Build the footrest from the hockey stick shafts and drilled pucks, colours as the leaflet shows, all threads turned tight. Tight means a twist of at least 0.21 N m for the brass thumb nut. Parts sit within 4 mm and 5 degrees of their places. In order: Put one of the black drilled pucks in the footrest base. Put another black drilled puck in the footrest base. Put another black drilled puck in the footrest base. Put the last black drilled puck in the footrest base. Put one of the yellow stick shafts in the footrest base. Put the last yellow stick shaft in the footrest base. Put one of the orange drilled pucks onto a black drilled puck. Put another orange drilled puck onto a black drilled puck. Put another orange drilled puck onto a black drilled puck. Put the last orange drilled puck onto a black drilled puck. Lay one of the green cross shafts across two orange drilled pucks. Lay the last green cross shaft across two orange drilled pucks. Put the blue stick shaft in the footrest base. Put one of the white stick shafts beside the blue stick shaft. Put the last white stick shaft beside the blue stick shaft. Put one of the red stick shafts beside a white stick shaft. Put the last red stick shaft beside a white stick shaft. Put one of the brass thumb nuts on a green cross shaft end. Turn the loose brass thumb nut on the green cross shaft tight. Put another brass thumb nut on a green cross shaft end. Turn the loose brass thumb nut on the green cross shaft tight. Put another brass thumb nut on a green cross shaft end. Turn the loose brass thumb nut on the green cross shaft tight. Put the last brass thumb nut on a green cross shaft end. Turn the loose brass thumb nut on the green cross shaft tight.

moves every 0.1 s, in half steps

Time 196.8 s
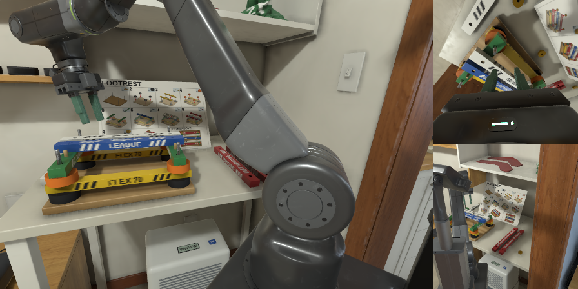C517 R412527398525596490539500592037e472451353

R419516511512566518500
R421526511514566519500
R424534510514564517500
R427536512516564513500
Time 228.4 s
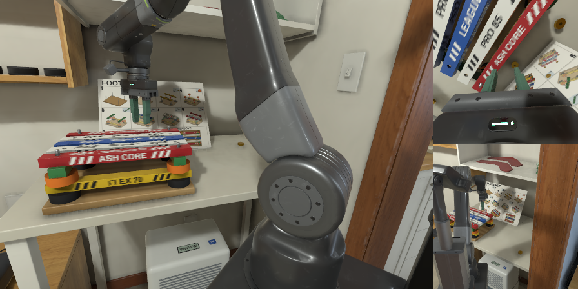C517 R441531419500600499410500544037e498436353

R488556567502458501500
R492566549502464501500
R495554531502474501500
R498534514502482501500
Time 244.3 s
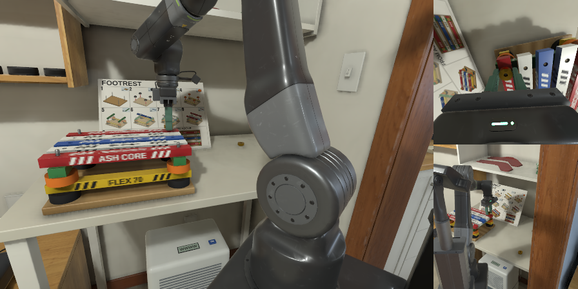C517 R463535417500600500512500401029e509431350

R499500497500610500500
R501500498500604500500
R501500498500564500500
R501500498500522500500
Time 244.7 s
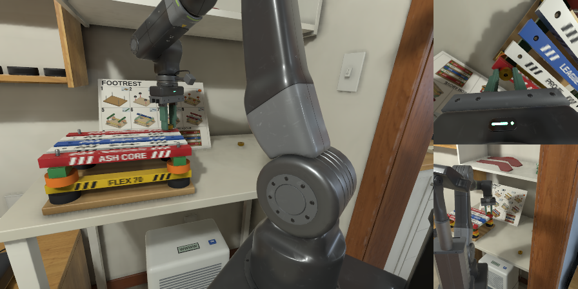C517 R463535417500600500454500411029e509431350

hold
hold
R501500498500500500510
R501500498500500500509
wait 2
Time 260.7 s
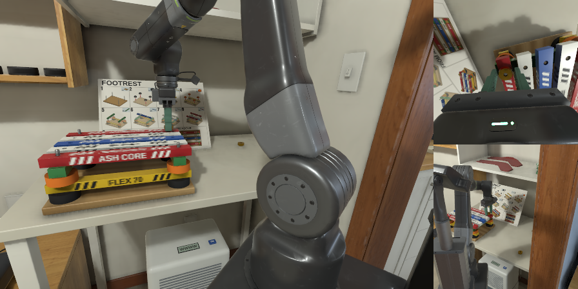C517 R463535417500600500529500404038e509431350

R501500498500388500500
R503498499500388500500
R503498499500388500500
R501498498500388500500
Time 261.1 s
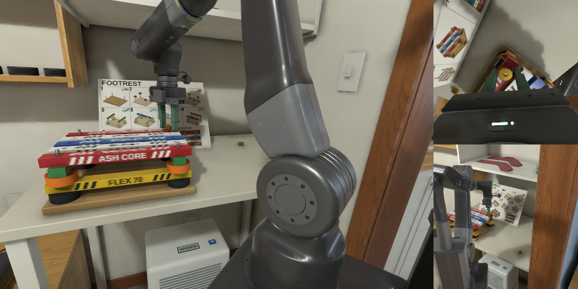C517 R463535417500600500591500459038e509431350

R501500498500388500500
R501500498500388500500
R501498498498388499500
R501498498498388499500
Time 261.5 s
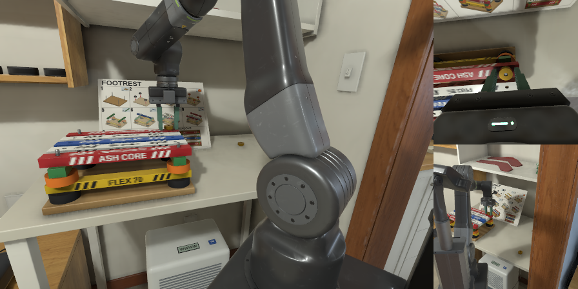C517 R463535417500600500591500542038e509431350

R503498499500388500500
R503498499500388500500
R501498498500388500500
R501500498500388500500
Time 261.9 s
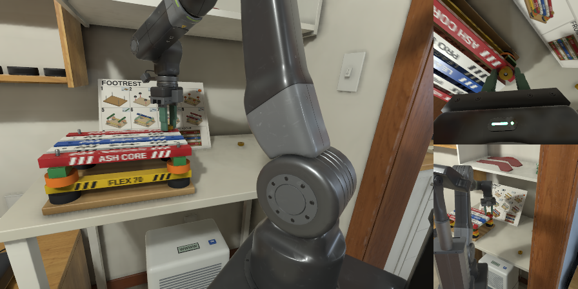C517 R463535417500600500527500596038e509431350

R501500498500388500500
R501498498500388500500
R501498498500388500500
R501498498500388500500
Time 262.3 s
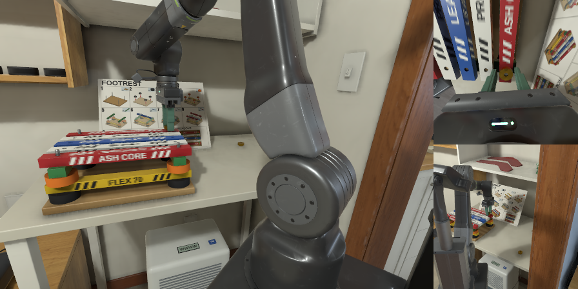C517 R463535417500600500445500584038e509431350

R501500498500396500500
R501500498500434500500
hold
hold
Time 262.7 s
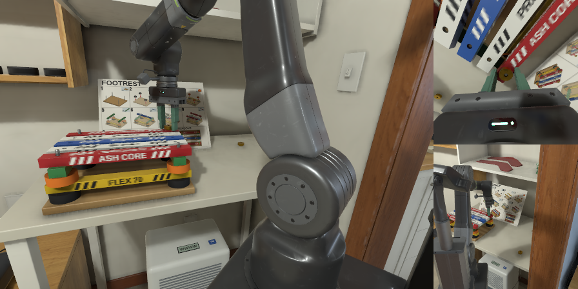C517 R463535416501600500411501547038e509431350

hold
R503498499501500503462
hold
R501498498500500500500
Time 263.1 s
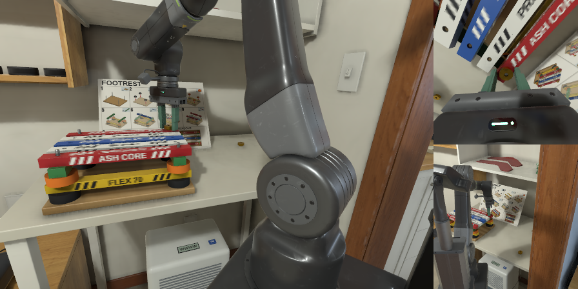C517 R463535417499600500412499547033e509431350

hold
hold
hold
R501500498500526500500
R501500498500574500500
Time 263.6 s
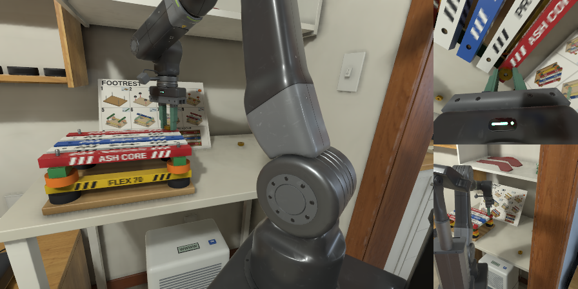C517 R463535417500600500415500553029e509431350

R501500498500604500500
R501500498500612500500
R501500498500614500500
R501500498500616500500
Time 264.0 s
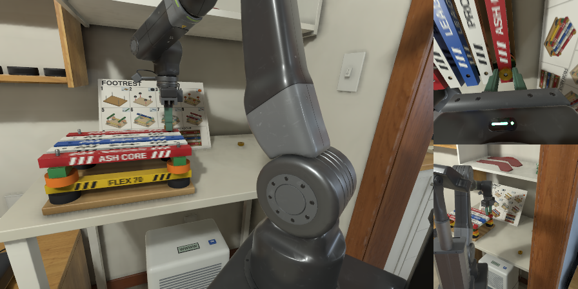C517 R463535417500600500482500598029e509431350

R501500498500616500500
R501500498500614500500
R501500498500614500500
R501500498500616500500
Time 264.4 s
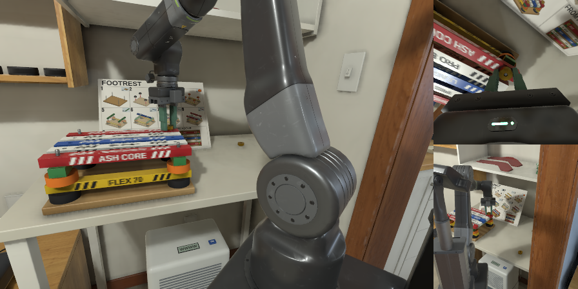C517 R463535417500600500564500577029e509431350

R501500498500616500500
R502500496500614500500
R502500496500614500500
R502500496500616500500
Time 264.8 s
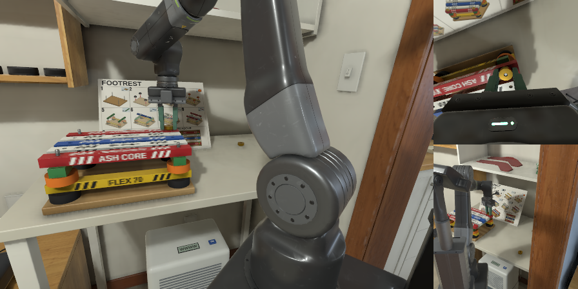C517 R463535417500600500600500500029e509431350

R501500498500616500500
R501500498500614500500
R501500498500614500500
R501500498500616500500
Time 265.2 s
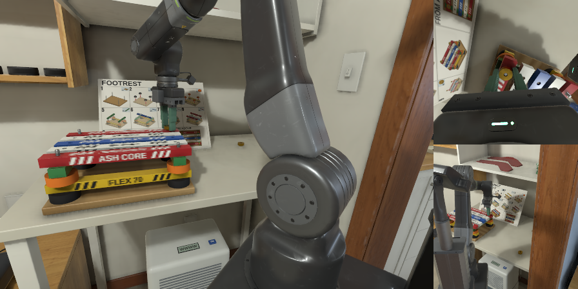C517 R463535417500600500564500423029e509431350

R501498498500590500500
R501498498500544500500
hold
hold
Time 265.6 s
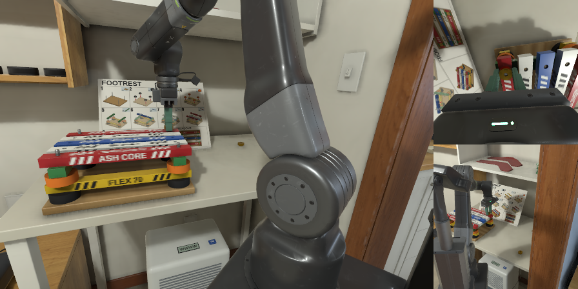C517 R463535417500600500528500404027e509431350

R503498499500540500500
R503498499500572500500
R501498498501554498500
R501498498501522498500
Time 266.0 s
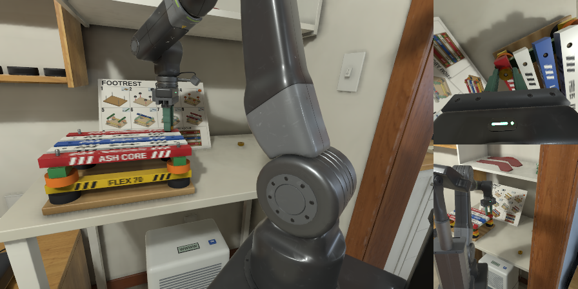C517 R463535417500600500496500400029e509431350

hold
hold
R501498498501502503510
R501498498502502501508
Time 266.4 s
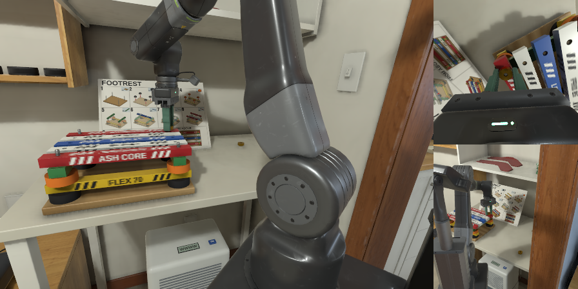C517 R463535417500600500494500400029e509431350

R501498498500500500500
hold
R503494499
R501468498
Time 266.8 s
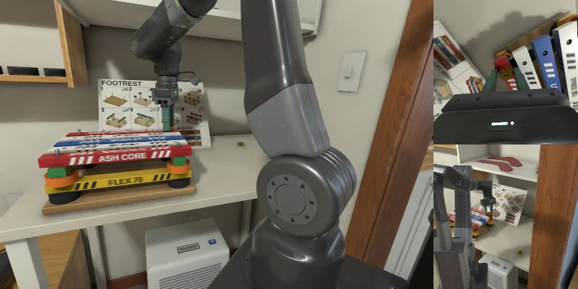C517 R463535417500600500494500400037e509431350

R508444497500496500500
R539458495500472500500
R572490494500444500500
R589510495500430500500
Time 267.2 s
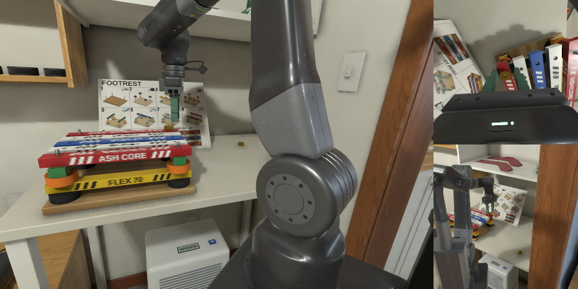C517 R471528416500600500515500401037e515429346

R595516493500424500500
R596518494500422500500
R596518494501422498500
R595516493501424498500
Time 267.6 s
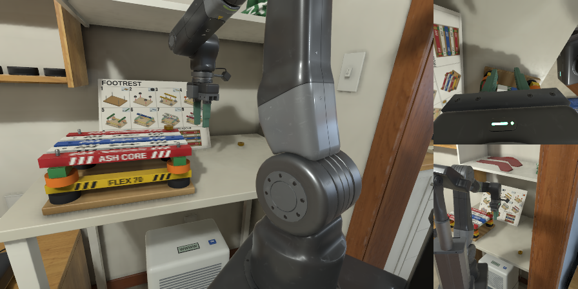C517 R492532416500600500567500426037e524427342

R595516493501424498500
R595518493500422500500
R595518493500422500500
R596518494501422498500
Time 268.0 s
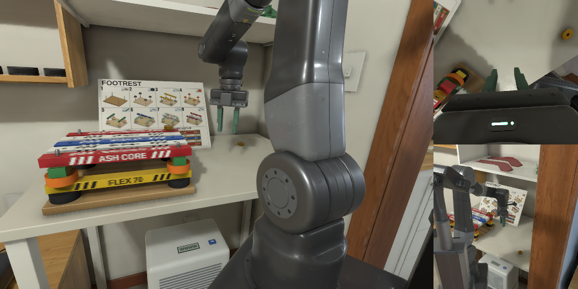C517 R513536415499600500597501476037e529426339

R596518496501422498500
R594518495501424498500
R594518495501424498500
R595518493501422498500
